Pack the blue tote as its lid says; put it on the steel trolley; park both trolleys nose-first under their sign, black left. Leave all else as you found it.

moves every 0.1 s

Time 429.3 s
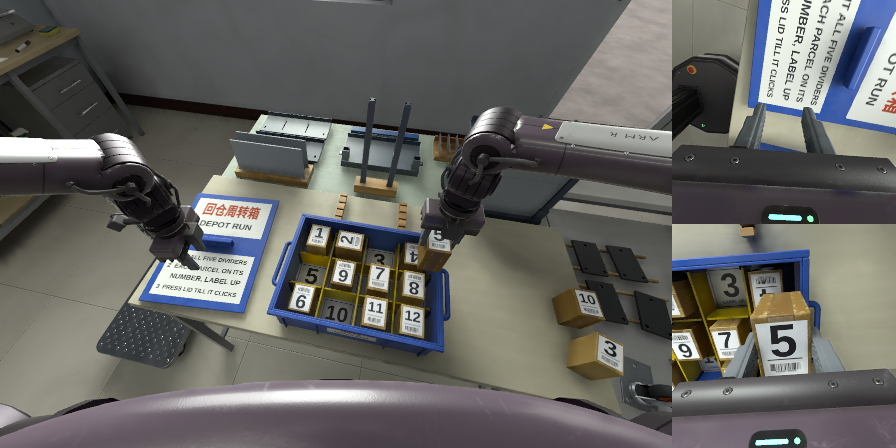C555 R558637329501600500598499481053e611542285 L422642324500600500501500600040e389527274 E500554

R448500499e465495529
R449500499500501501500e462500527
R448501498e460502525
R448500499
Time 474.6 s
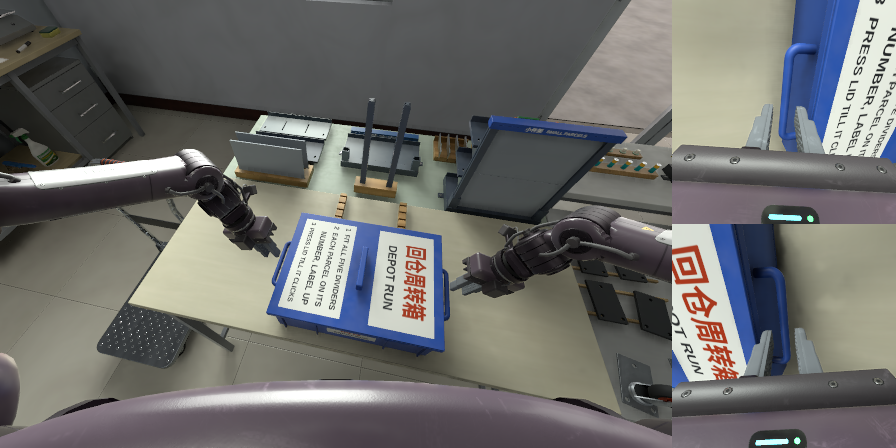C555 R576657310467594507592533480024e632553249 L461657335533594493592466480024e396555289 E500554

hold
R497506500 L502506498500500499500
R494514500500501501500 L505514497e507505506
R493520500 L507520497
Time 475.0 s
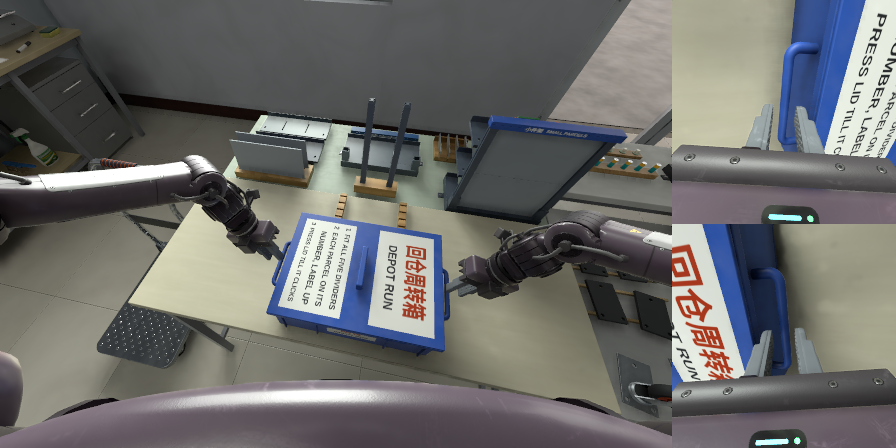C555 R575661310466594507592534480024e631554252 L463661335533594493592466480024e397556290 E500554

R492521501 L508521498
R492519501501500500500 L507520497
R493516500 L505516497
R497509499 L503509497
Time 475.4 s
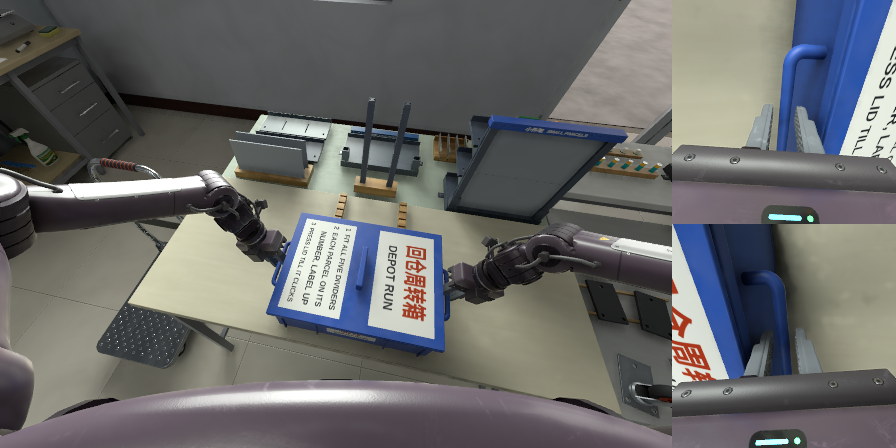C555 R572670311466594507592534480024e629556257 L466669333533594493592466480024e400561292 E500554

R499502499
hold
R499499499500500500476 L499499499500500500476
hold
hold
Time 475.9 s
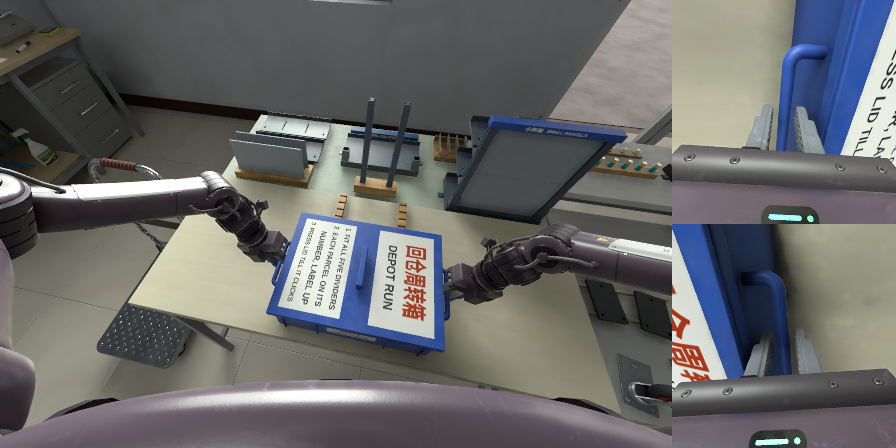C555 R572670311466594507592535480024e629556258 L466670334533594493592466480024e401561292 E500554

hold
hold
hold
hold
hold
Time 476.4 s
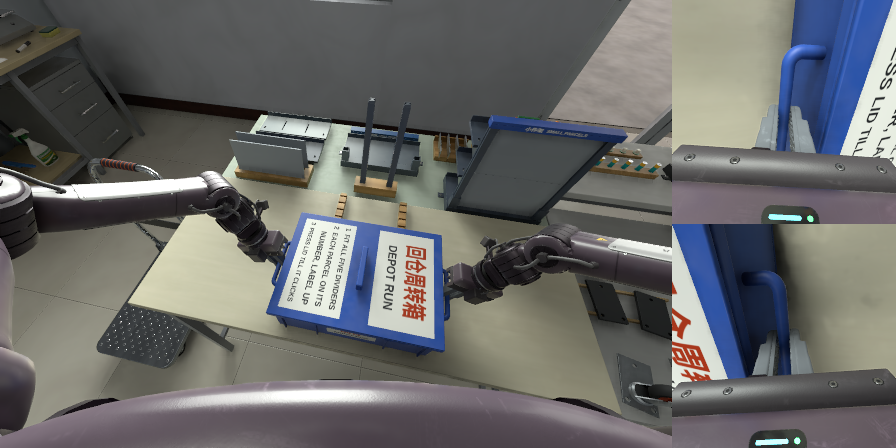C555 R572670311466594507592535480012e629556258 L466670334534594493592466480012e401561292 E500554

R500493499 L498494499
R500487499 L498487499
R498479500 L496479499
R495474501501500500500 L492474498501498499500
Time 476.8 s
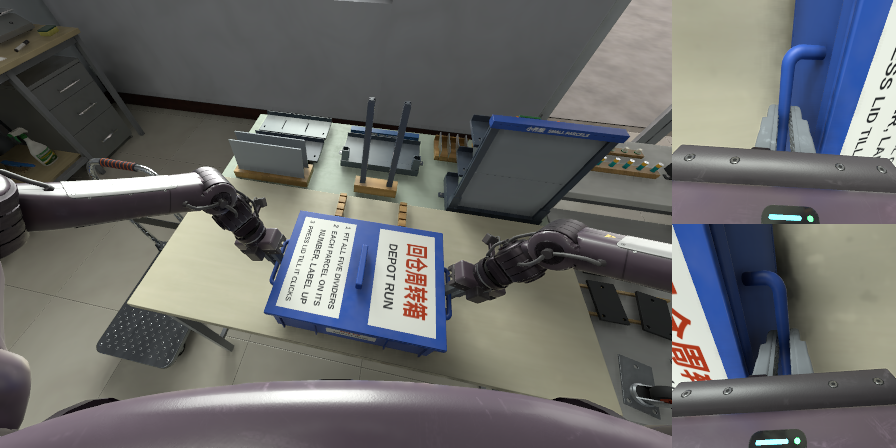C555 R571665310466594506592534480012e629555255 L465665332533594492592466480013e399560290 E500554

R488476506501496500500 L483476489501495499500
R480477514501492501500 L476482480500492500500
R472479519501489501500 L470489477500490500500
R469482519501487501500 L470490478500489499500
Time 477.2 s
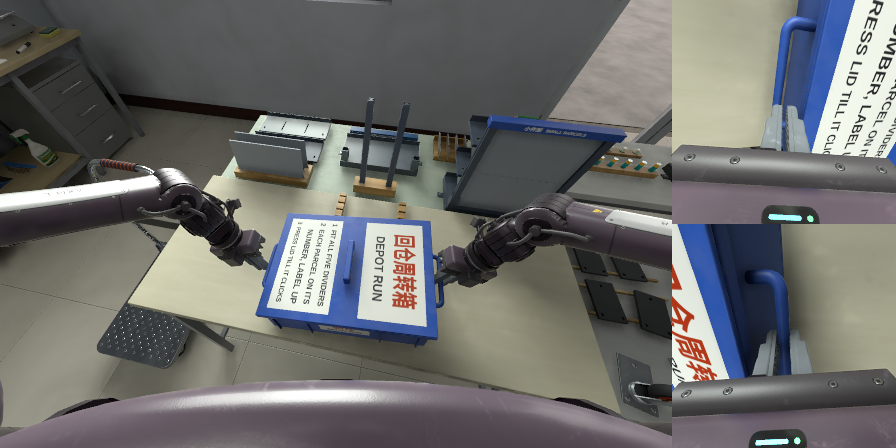C555 R564659317467594503594533489012e627554262 L454658325534594498594465492000e387556280 E500554

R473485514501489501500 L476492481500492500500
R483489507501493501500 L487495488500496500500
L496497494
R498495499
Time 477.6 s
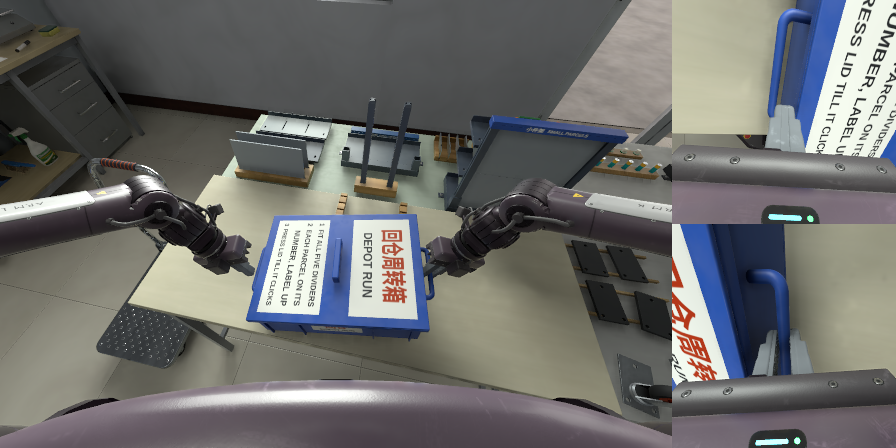C555 R559656319466594501594534495012e624553268 L450656321535594500594465498000e382555272 E500554

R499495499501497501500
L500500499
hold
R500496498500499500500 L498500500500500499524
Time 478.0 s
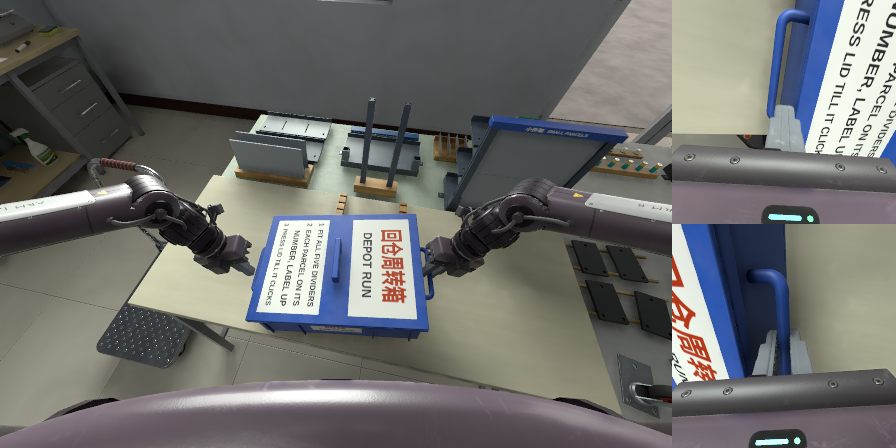C555 R559656319466594501594534495012e624553268 L450656321535594499594465498000e382555272 E500554

L497501505500501497500
L496502508500502496500
L495503510500503496500
L495504510500503495500
